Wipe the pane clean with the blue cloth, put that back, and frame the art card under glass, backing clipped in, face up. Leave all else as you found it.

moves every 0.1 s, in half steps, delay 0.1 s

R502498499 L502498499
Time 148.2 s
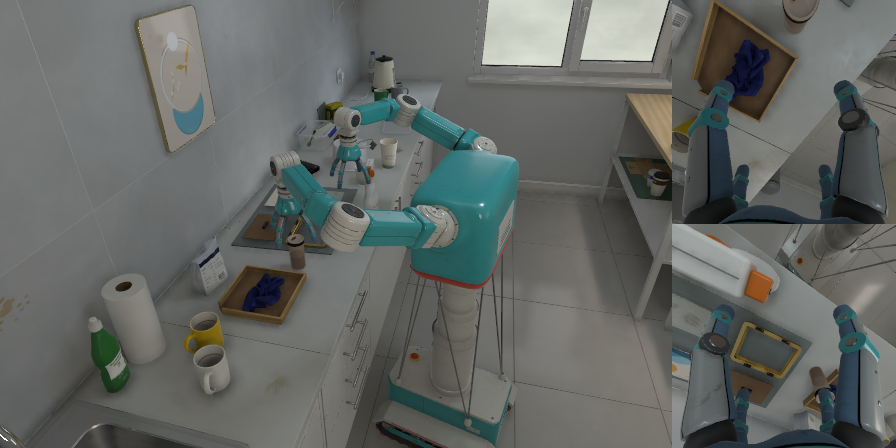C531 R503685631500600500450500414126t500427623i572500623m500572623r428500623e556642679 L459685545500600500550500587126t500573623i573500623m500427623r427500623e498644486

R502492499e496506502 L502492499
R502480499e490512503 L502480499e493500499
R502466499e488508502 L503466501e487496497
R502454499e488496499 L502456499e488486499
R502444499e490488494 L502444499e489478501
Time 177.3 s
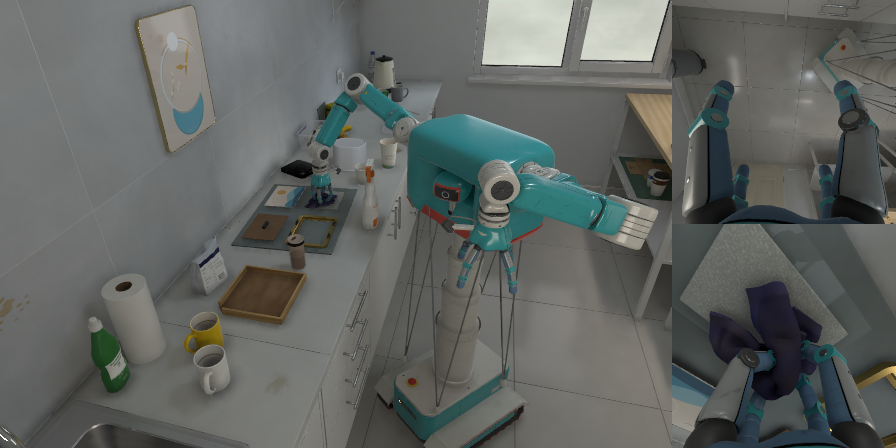C531 R474737687500600500478500402010t500491622i515500621m500514624r487500622e516631714 L573657455501600500447501585126t500573623i573500623m500427623r427500623e639630457

hold
hold
R501476497
R501448497
R500416500
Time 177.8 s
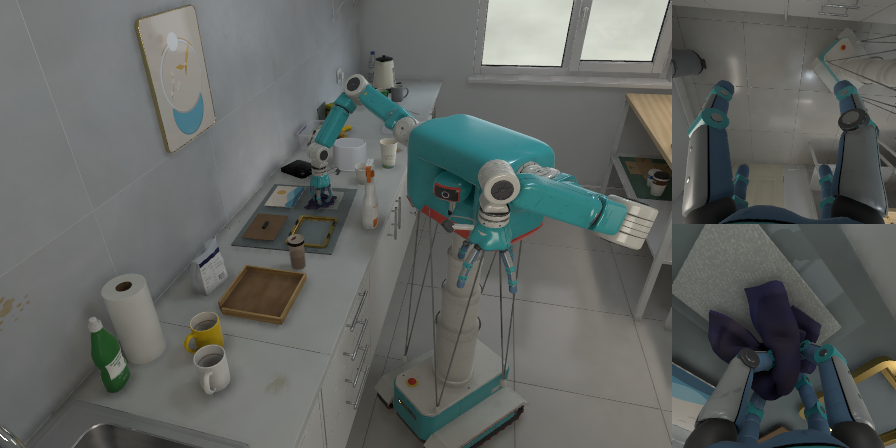C531 R473736685500600500478500402010t500491622i515500621m500514624r487500622e516631714 L573657455501600500447501585126t500573623i573500623m500427623r427500623e639630457

R502394499e548456511
R497384490501498502500
R489390474499494503500
R474410450500486504500
R461434424499480507500
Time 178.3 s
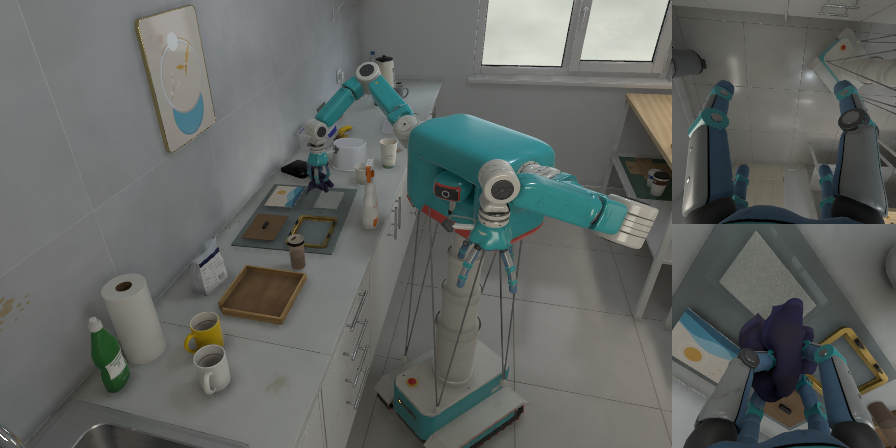C531 R472709683498600500481500402010t500491622i515500621m500514624r487500622e527621716 L573657455501600500447501585126t500573623i573500623m500427623r427500623e639630457

R451464406500476509500
R448486399501472511500
R447496397499470512500
R447496397499472512500
R447498397499470512500
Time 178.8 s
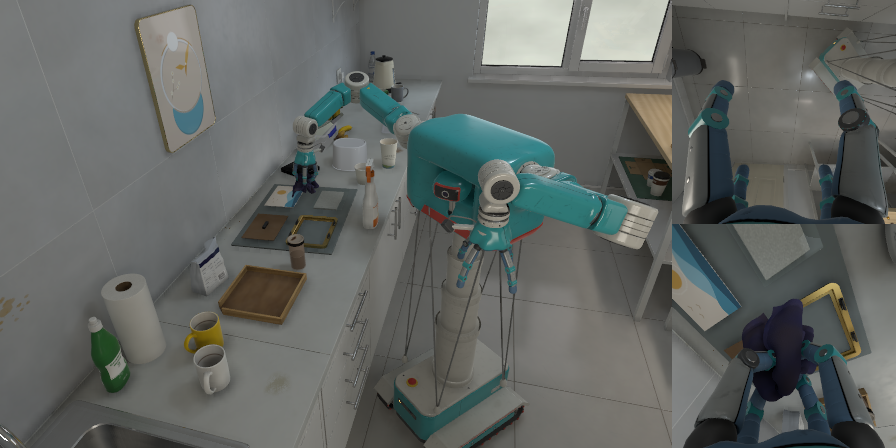C531 R459700658490600499505499400010t500491622i515500621m500514624r488500622e512629711 L573657455501600500447501585126t500573623i573500623m500427623r427500623e639630457

R447498397499470512500
R447498397499470512500
R449498396499470512500
R449496396499470512500e443530419
R449496396499470512500e449524414
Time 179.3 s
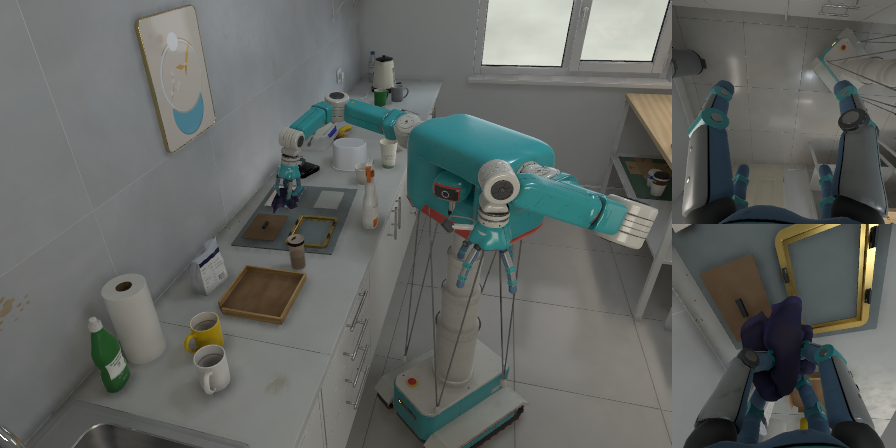C531 R444701630482598494531501405010t500491622i515500621m500514624r488500622e492642694 L573657455501600500447501585126t500573623i573500623m500427623r427500623e639630457

R452498394499470512500e458520414
R457498394499468512500
R465496390499468512500
R476496389500468513500
R489498387500468513500i474500483
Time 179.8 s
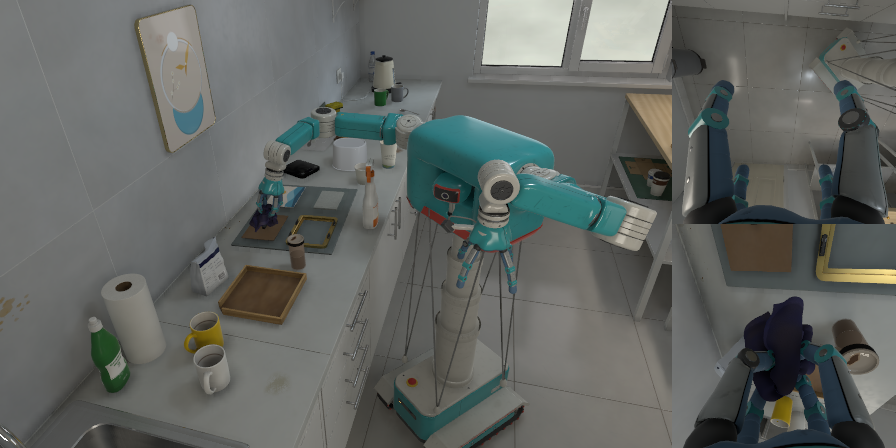C531 R431700600475596488557505418009t500491622i515500621m500514624r488500622e481648670 L573657455501600500447501585126t500573623i573500623m500427623r427500623e639630457

R498496386497468513500
R507498386497470513500
R514500387499470512500
R517512390499472512500
R518526400499474512500e510512418
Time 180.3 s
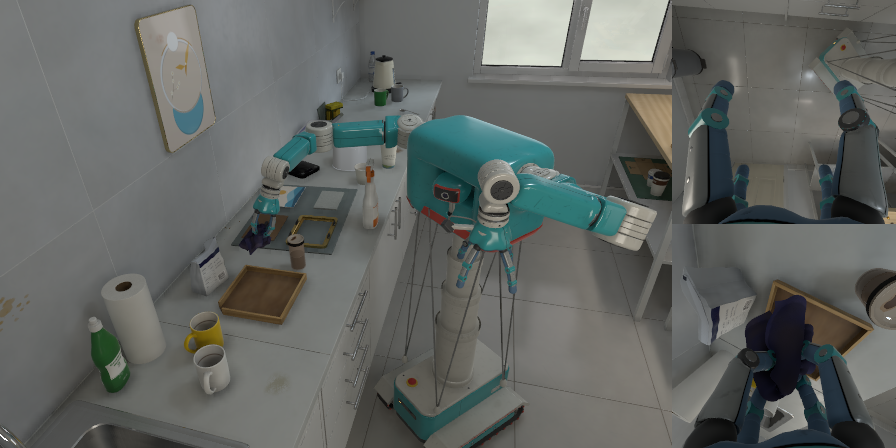C531 R430701569469593479577511437009t500491622i515500621m500514624r488500622e478651645 L573657455501600500447501585126t500573623i573500623m500427623r427500623e639630457

R516550422500478509500
R510568445498484505500
R506586472499492503500
R502586490
R502584499
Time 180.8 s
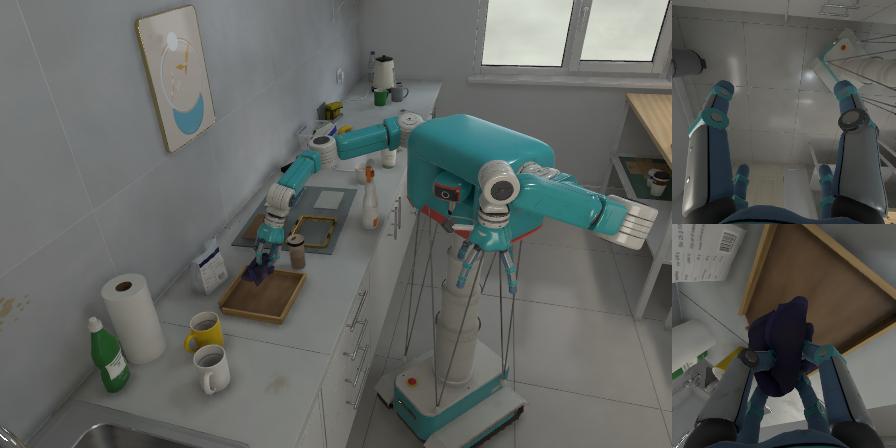C531 R433716550467591474585516450009t500491622i515500621m500514624r488500622e482659629 L573657455501600500447501585126t500573623i573500623m500427623r427500623e639630457

R503580501
R501568502501498502500
R501552502
R501526502
R501506502
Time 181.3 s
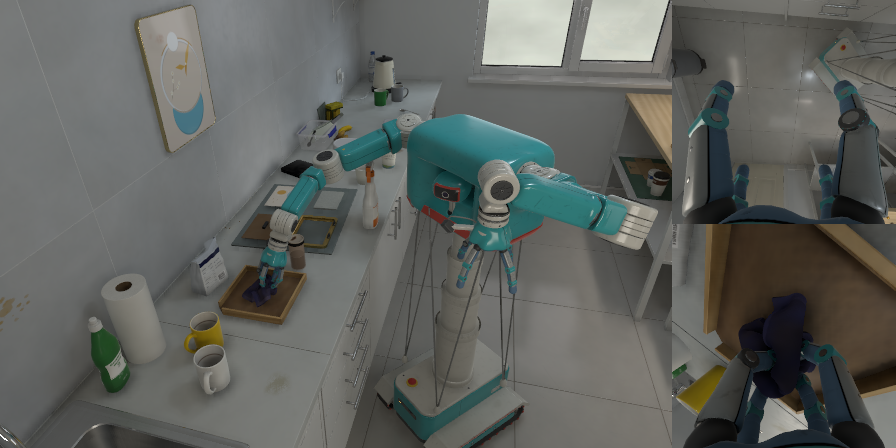C531 R433736549467591474585517451009t500491622i515500621m500514624r488500622e485671625 L573657455501600500447501585126t500573623i573500623m500427623r427500623e639630457

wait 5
R502496499
hold
hold
hold
R501496502t500515491i480500489m500473483r522500486
R501494502t500486505i507500504m500503501r493500503
Rt500452505i545500506m500544504r453500505
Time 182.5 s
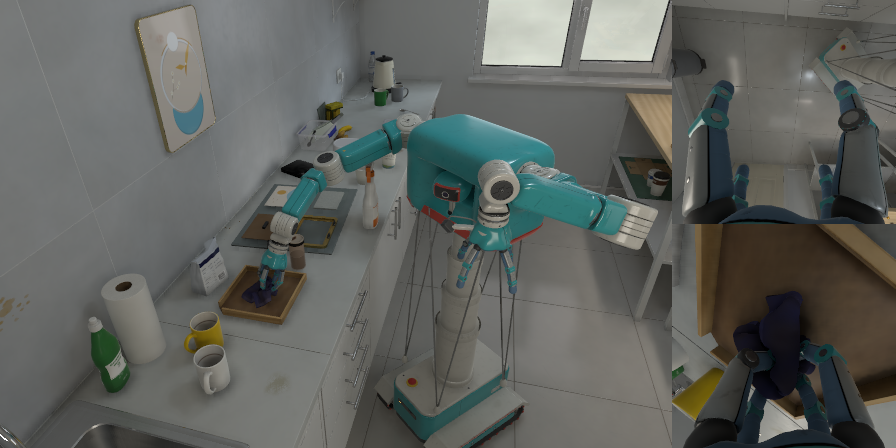C531 R433738549467591474585517451010t500491622i515500621m500514624r488500622e485671624 L573657455501600500447501585126t500573623i573500623m500427623r427500623e639630457

Rt500443502i557500501m500558499r440500500
Rt500450495i557500493m500555494r446500495
Rt500475494i551500486m500529493r472500494
Ri546500482m500510496
R501516506i539500481r498500499
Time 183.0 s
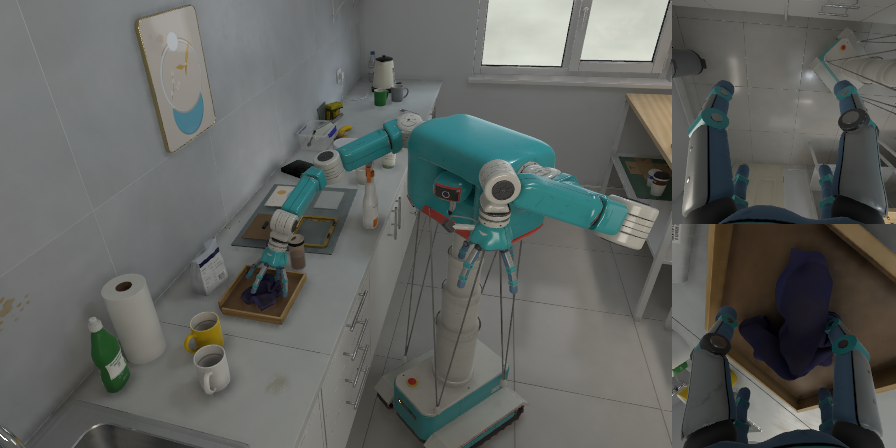C531 R433735548466590474586518451126t500428624i562500626m500573623r428500623e485670624 L573657455501600500447500585126t500573623i573500623m500427623r427500623e639630457

Ri531500482
hold
R503514505i509500493
R504508507i499500500
R508490512i494500504
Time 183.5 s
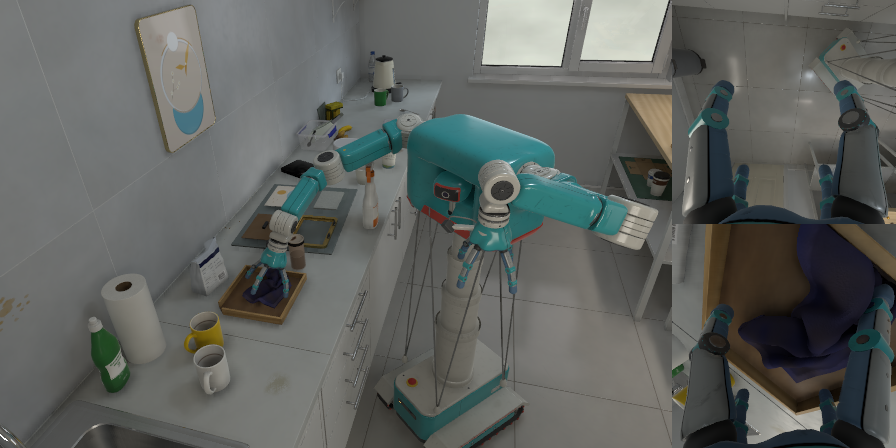C531 R433735549467591475586518452126t500427623i595500610m500573623r427500623e485670623 L573657455501600500447501585126t500573623i573500623m500427623r427500623e639630457

R515472517i490500507
R518454518i488500508
R516442519497502499500i486500508e483466540
R499430528498506496500i487500507e483458533
R477424543500512496500
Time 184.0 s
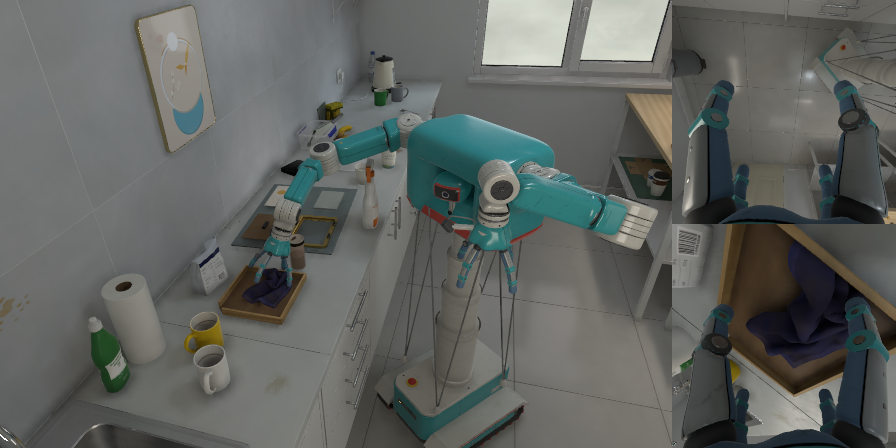C531 R436726553467591474585517450126t500427623i580500620m500573623r427500623e482665632 L573657455501600500447501585126t500573623i573500623m500427623r427500623e639630457

R460420561499520494500
R453422578500526491500
R461430594501528488500
R476442607501530488500
R499462615499530489500
